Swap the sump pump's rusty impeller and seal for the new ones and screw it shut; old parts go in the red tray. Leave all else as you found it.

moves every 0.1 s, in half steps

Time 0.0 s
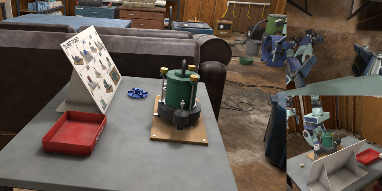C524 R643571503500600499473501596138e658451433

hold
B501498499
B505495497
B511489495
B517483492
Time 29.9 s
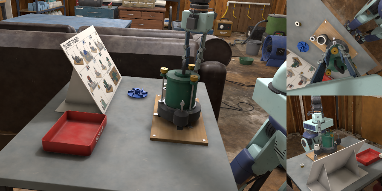C524 R546567490501600500574499433033e603444449

R500500500500618503500
R500500500500618500500
R500500500500610500481
R500500500500566500500
R501500499500524500500
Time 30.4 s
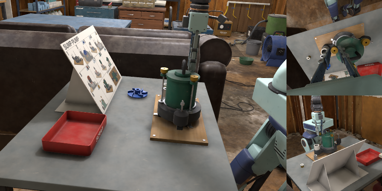C524 R546568490500600500488500401027e603444448

R501500501500504500500
hold
hold
R501500501500492500500
R501500501500450500500
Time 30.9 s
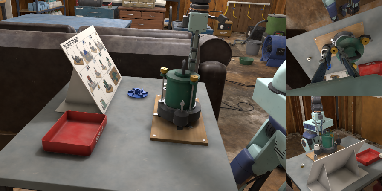C524 R546568490500600500488500401025e603444448

R501498501500406500500
R500498503501384499500
R500498503501382499500
R500498503501378499500
R501498504501382499500
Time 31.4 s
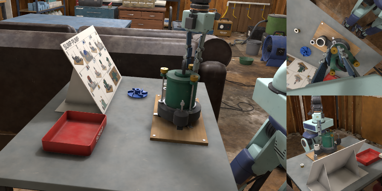C524 R546567489500600500577500436025e603444448

R500498506501382499500
R500496506501378499500
R498496504501380499500
R498496504503378500500
R497496506503378500500
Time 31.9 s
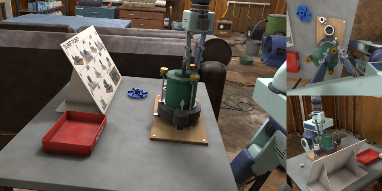C524 R547567489500600499592500540025e604444449

R497496506503380500500
R497496506503382500500
R496494504503378500500e505500506
R496494504503378500500
R496494504503378500500
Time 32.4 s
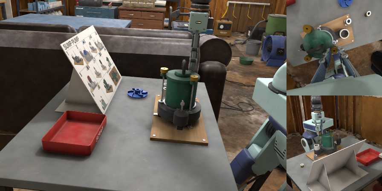C524 R547567490501600499505501600025e604444450

R494494503503380500500
R496494501501378501500
R496494501501380501500
R496492501501378501500
R497492500501380501500
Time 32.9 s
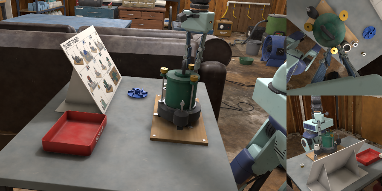C524 R547567490501600500413501549025e604444450

R497492500501380501500
R497492500501382501500
R499494499500390500500
R500500500500432500500
R500502500500476500500
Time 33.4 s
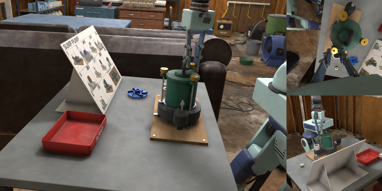C524 R546566490500600500410500456025e605444450

R500500500
hold
R500496500
R500482500500508500500
R500462500500520500500
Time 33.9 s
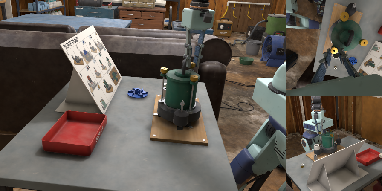C524 R546565490500600500410500457025e605444449

R501432501500536500500
R501410501500548500500
R499410511500554500500
R499430523497556500500
R498466537497558500500
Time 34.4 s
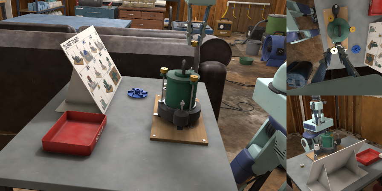C524 R546544492500600500400500499025e612443443

R499498547499562499500
R497536559500566500500
R495564572500570500500
R497578573501564501500
R497582573503558500500e457520569
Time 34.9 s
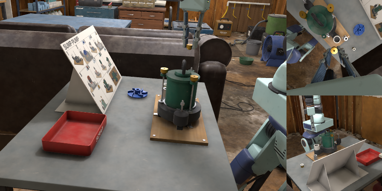C524 R545555509500600499417501556025e602445455

R498582572503554500500
R498582572501554501500
R497584571501560501500
R498586566503564500500
R497592559503564500500
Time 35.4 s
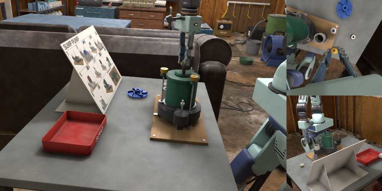C524 R545577528501600499459501591025e589454474

R498596551501562501500
R498602540501554501500
R497604530503546500500
R498596518503542500500
R500584508501538501500
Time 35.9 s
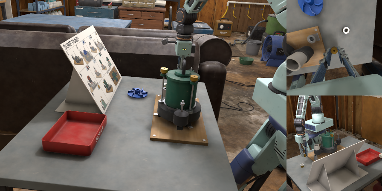C524 R544605537501600499507501600025e576469489

R500556503501526501500
R500532500501516501500
R499516499
R500510500500502500516
hold
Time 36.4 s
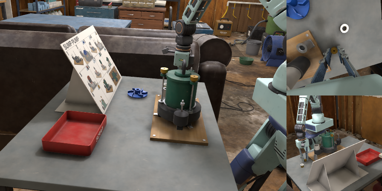C524 R544614538500600500522500598027e572474492

hold
hold
hold
hold
R500482500500510500500
R500458497500522500500
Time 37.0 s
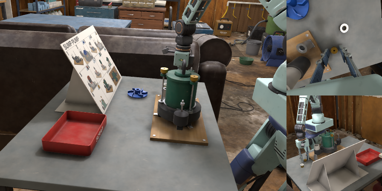C524 R544613538500600500524500597042e572473491

R500428494500534500500
R501406489500544500500
R500396476500548500500
R499398460500548500500
R498406448500558500500
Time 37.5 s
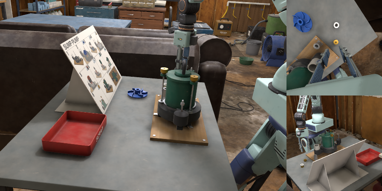C524 R544589533500600500560500580042e577460476

R499416436497568500500
R499426425497570500500
R500432416499568499500
R500438414499562499500
R498440412497558500500
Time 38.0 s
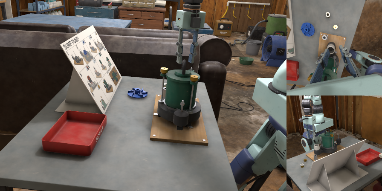C524 R544568512500600500595500530042e589448455

R498438412497556500500
R498438412499556499500
R498438412499556499500
R498438412497556500500
R500438411497556500500
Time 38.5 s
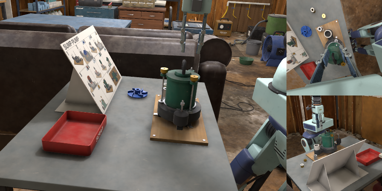C524 R544551488500600500598500478042e610443445

R497440411497560500500
R497452416497572500500
R497468422499584499500
R497496432499574499500
R498526442497558500500
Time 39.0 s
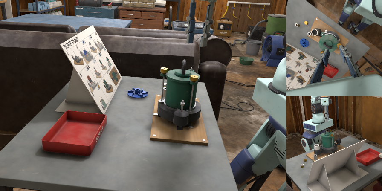C524 R544541467500600501565501424042e623443442

R499560460497554500500
R500582476499554501500
R498578489499546501500
R500560497499534501500
R500540500500520500500
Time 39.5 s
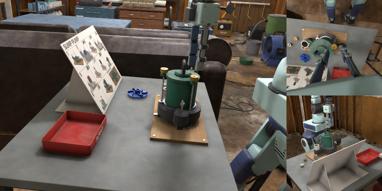C524 R544559461500600500526500403042e616443442

R500524500500512500500
R500512500
hold
R500500500500500500500
R500498500
hold
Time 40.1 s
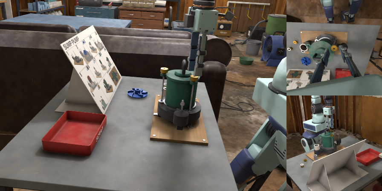C524 R544562461500600500521500402042e614443442

hold
hold
hold
R501520501
R503538503500498500500
R501532501
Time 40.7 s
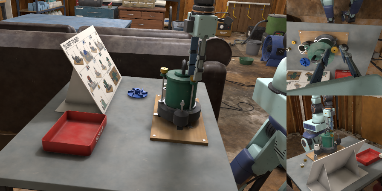C524 R544567461501600500521500402042e611443442

R500516500
hold
R501502499
R500500500500500500473
R500500500
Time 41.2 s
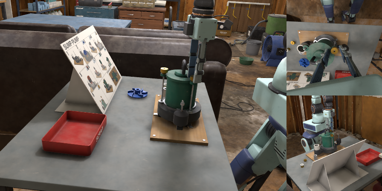C524 R544568461500600500522500402038e610443442

hold
hold
hold
hold
hold
